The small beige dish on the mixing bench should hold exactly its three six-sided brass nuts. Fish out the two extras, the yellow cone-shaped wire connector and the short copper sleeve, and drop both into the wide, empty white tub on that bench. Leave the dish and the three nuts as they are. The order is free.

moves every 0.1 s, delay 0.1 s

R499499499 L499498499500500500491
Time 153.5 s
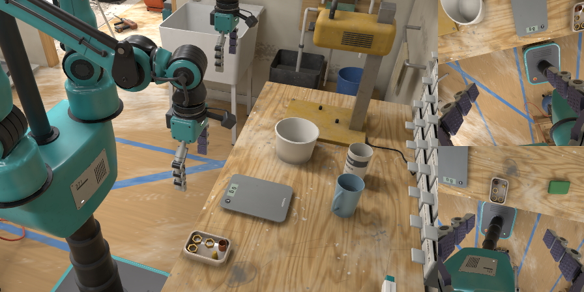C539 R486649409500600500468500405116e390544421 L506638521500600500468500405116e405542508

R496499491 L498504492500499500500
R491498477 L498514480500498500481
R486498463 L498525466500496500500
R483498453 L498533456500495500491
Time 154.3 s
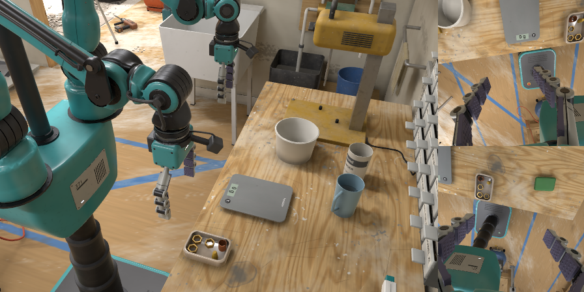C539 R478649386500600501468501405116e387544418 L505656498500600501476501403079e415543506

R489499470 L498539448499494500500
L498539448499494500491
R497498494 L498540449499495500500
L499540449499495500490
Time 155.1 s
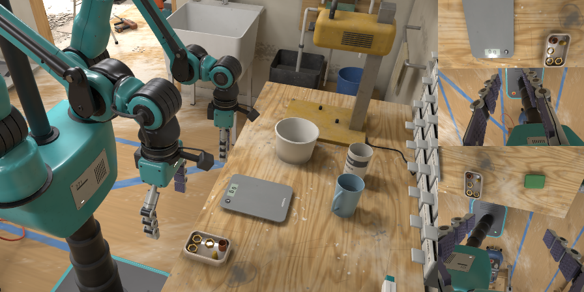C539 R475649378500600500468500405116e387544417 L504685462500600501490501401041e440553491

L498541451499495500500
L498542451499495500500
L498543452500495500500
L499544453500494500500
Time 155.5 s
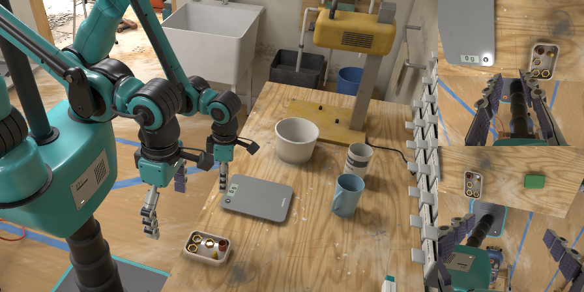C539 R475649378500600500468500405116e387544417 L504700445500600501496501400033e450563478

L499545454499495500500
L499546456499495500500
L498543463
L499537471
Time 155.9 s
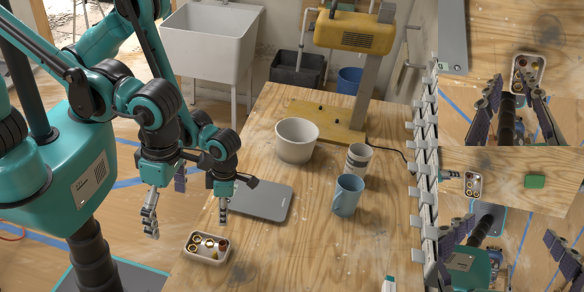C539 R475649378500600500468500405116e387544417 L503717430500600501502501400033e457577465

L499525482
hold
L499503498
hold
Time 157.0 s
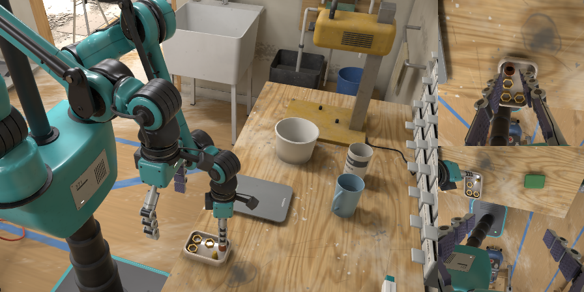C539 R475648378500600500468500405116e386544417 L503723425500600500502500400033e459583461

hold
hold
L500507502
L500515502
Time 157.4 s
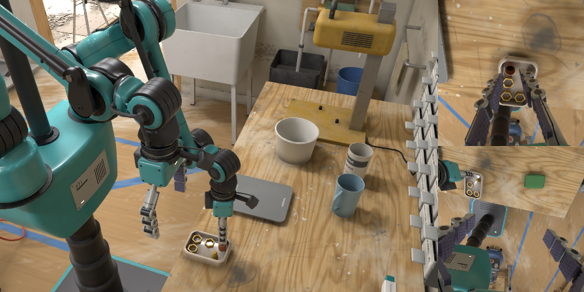C539 R475648378500600500468500405116e386544417 L503723425500600500502500400033e459583461

L501520502
L500519502
L500514502
L499509501
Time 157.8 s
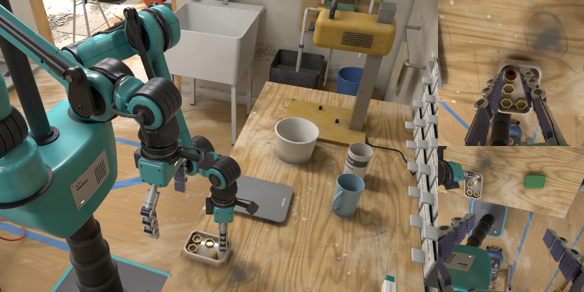C539 R475648378500600500468500405116e386544417 L504730426500600500502500400033e462589459

R498498502 L499504501
hold
hold
L499499501500500500487
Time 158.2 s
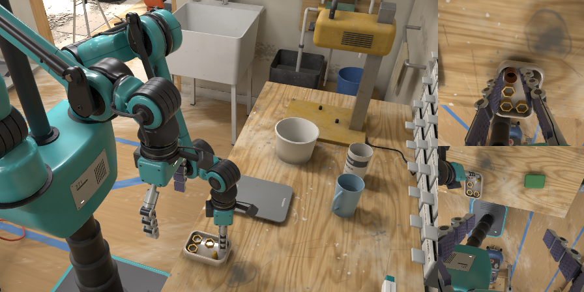C539 R475648378500600500468500405116e386544418 L504732426500600500502500400033e463590458

hold
hold
hold
L500497501
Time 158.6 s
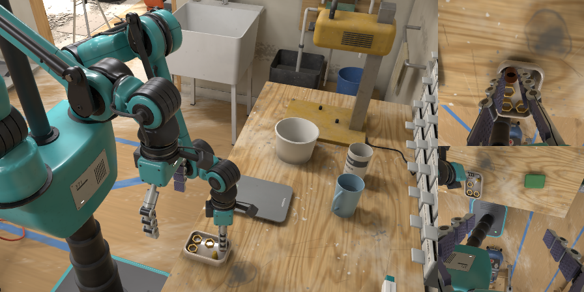C539 R475648378500600500468500405116e386544418 L503732426500600500502500400023e463590458

L500488501500500500496
L499476501
L499463501
L499456501
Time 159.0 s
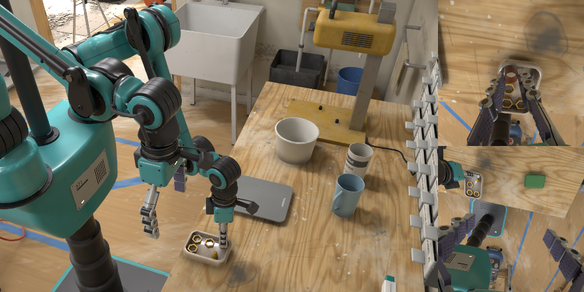C539 R475648378500600500468500405116e386544418 L504727426500600500502500400023e462588459

L499466501
L499481501
hold
hold
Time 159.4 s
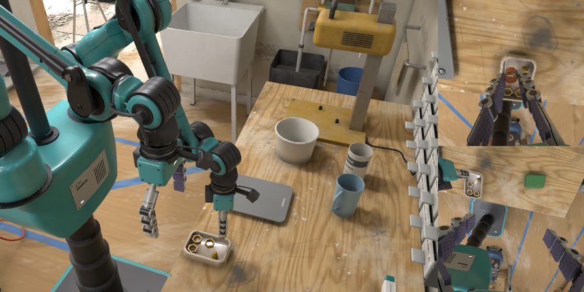C539 R475648378500600500468500405116e386544418 L503717426500600500502500400023e457579463

hold
L506490514
L514482527
L522474543
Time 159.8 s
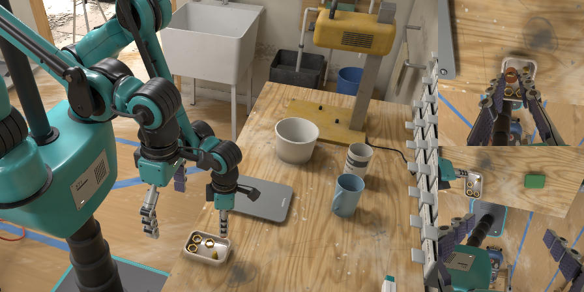C539 R475648378500600500468500405116e386544418 L506715429500600500502500400023e458577465

L527472551
L530473556
L531475558
L531478559
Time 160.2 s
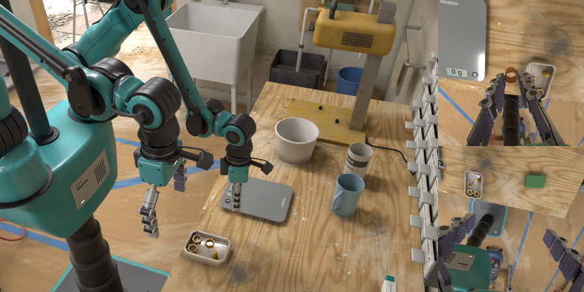C539 R475648378500600500468500405116e386544418 L516706447500600500502500400023e459570477

L531481560
L532483560
L532486560
L532488561
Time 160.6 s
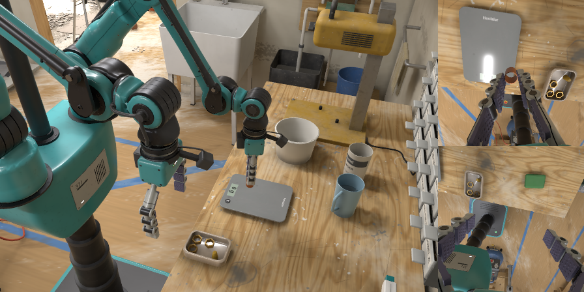C539 R475648378500600500468500405116e386544418 L527701467499600500502500400023e461568489

L532490561
L533493561
L533495561
L533496561
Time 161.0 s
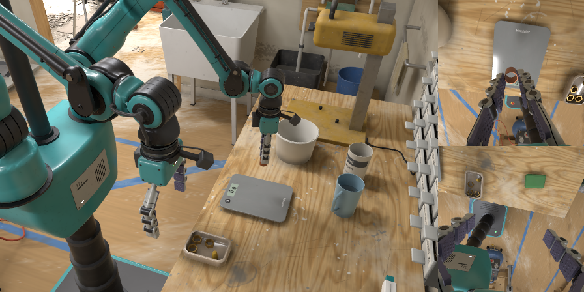C539 R475648379500600500468500405116e386544418 L538698485499600500502500400023e463568496

L532497561
L533498561
L533499561
L533501561
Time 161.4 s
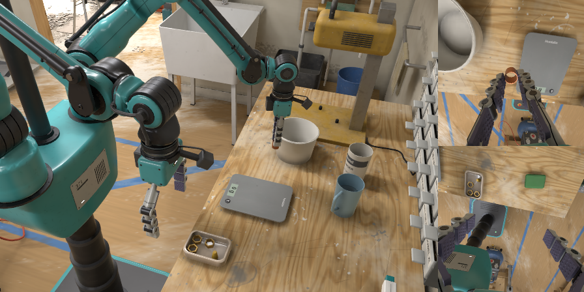C539 R475648379500600500468500405116e386544418 L551698509499600500502500400023e470574508

L532504560
L531512558
L529522554
L524536545
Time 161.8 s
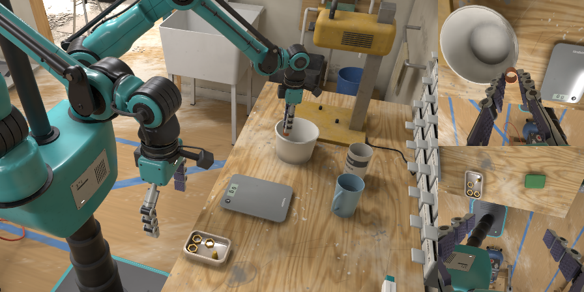C539 R475648379500600500468500405116e386544418 L563702529499600500502500400023e476584518

L518548534
L510556519
L504556509
L500546502
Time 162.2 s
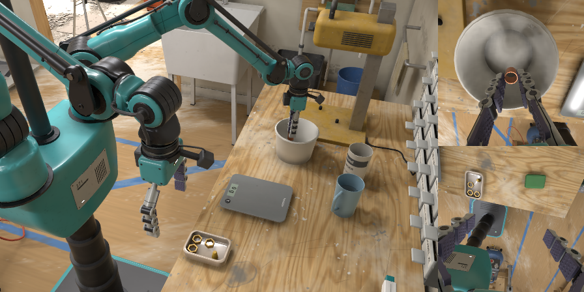C539 R475648379500600500468500405116e386544418 L568718538500600500502500400023e482596522

L498534499500500500510
L498519499
hold
hold
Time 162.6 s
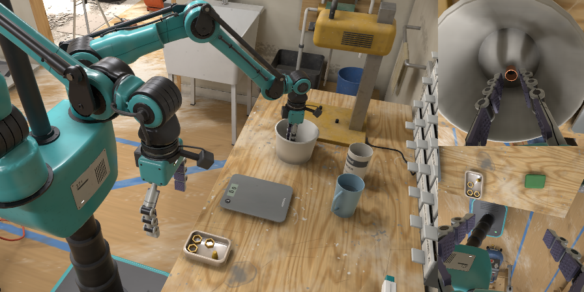C539 R475648379500600500468500405116e386544418 L568730538500600500502500400033e486607523

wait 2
R499499499
hold
L498497498
L498497497
hold
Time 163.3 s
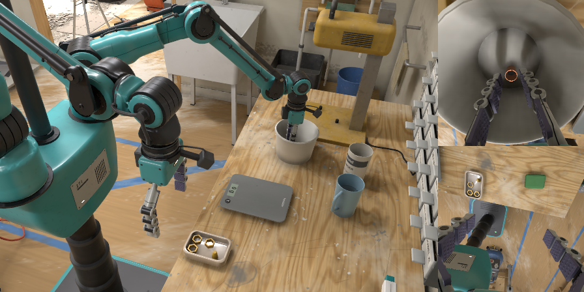C539 R475648379500600500468500405116e386544418 L568730538500600500502500400033e486607523

hold
hold
hold
L499481500
L499463499
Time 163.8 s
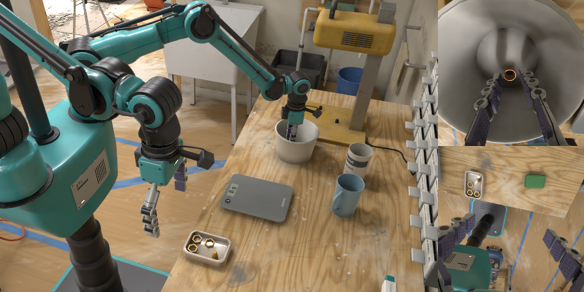C539 R475648379500600500468500405116e386544418 L568730537500600500502500400033e486607523

L497444496
L493437489
L484443475
L476455460
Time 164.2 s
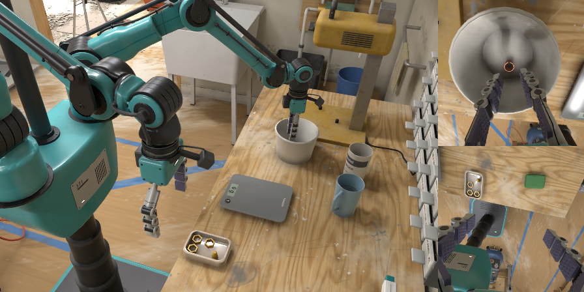C539 R475648379500600500468500405116e386544418 L567712536500600500502500400033e480591520

L469472447
L466485440500500500489
L464494438
L464497437
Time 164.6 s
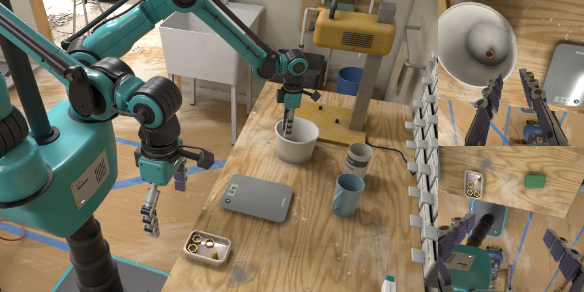C539 R475648379500600500468500405116e386544418 L558703521500600500502500400033e475581514

L464498437
L464498437
L464499438
L464499438
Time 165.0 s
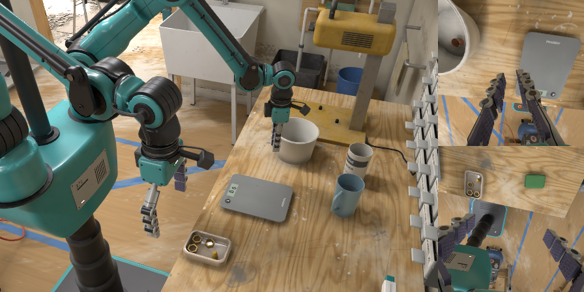C539 R475648379500600500468500405116e386544418 L546703500500600500502500400022e470574504

L464500438
L464502438
L464504438
L464506438
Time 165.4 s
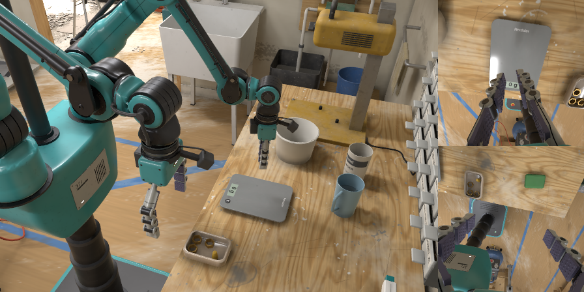C539 R475648379500600500468500405116e386544418 L532704476500600500502500400022e464570491

L464508438
L465511439
L465514440
L465516440
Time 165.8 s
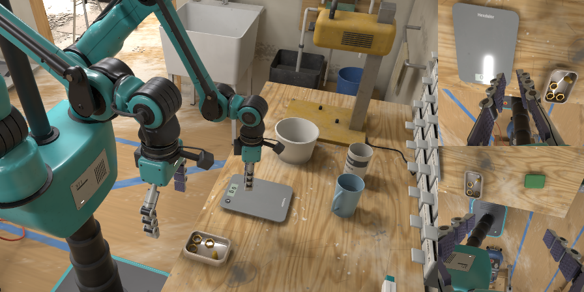C539 R475648378500600500468500405116e386544418 L520707454500600500502500400022e461571479

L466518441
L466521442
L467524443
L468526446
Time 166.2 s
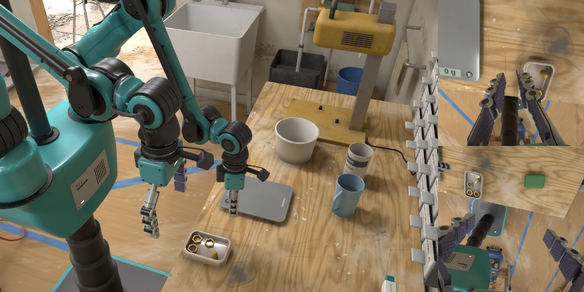C539 R475648378500600500468500405116e386544418 L509713437500600500502500400022e459575470

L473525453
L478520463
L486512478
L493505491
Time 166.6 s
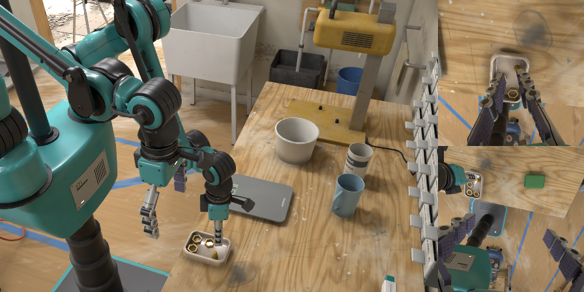C539 R475648378500600500468500405116e386544418 L499723418500600501502501400022e456583457

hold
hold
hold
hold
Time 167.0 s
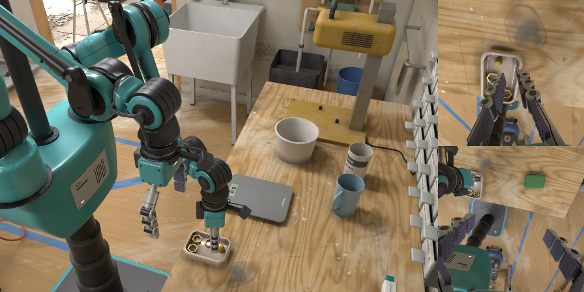C539 R475648378500600500468500405116e386544418 L498724417500600500502500400022e456584456

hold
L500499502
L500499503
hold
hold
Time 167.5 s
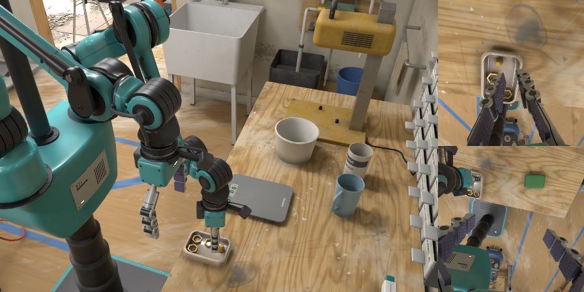C539 R475648378500600500468500405116e386544417 L498724417500600500502500400022e456584456

hold
L505500508
L511503514
L513507517
L512511515
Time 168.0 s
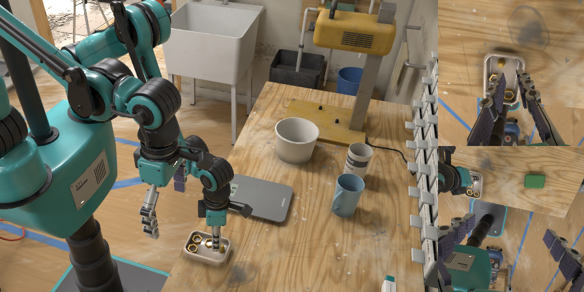C539 R475648378500600500468500405116e386544417 L500725420500600500502500400022e459585458

L507513510
L503514506
L500512503
L500509501
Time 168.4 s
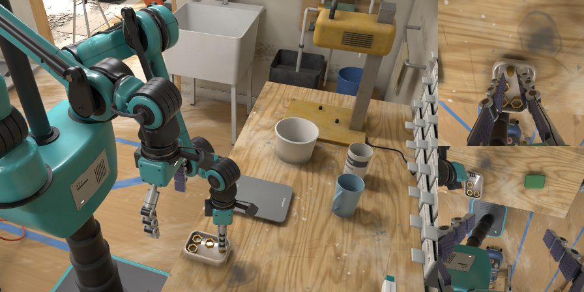C539 R475648378500600500468500405116e386544418 L503730423500600500502500400022e462589458

hold
hold
L499499501
L499499501500500500487
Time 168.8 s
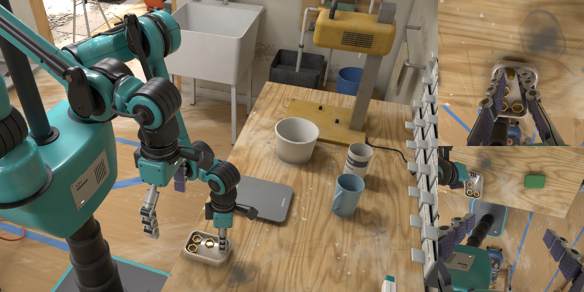C539 R475648378500600500468500405116e386544418 L503732423500600500502500400022e462590457

hold
hold
L499498501
L499496501
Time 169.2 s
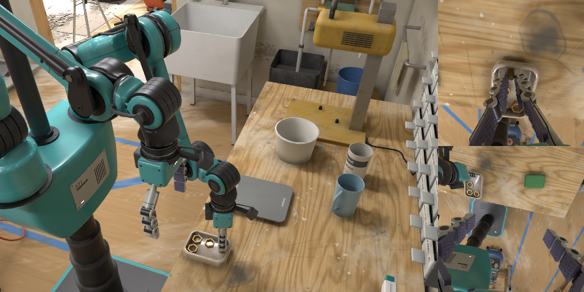C539 R475648378500600500468500405116e386544418 L503732423500600500502500400012e462590457

L499487501
L499476501
L499463501
L499457501
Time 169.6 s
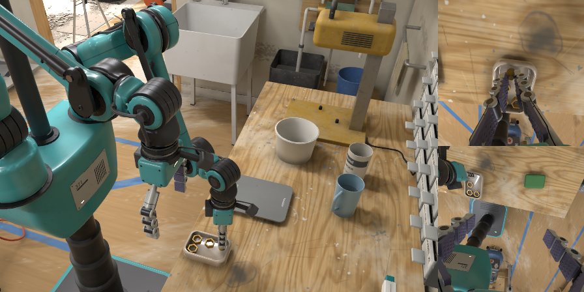C539 R475648378500600500468500405116e386544418 L503725423500600500502500400012e460585459

L499466501
hold
hold
hold
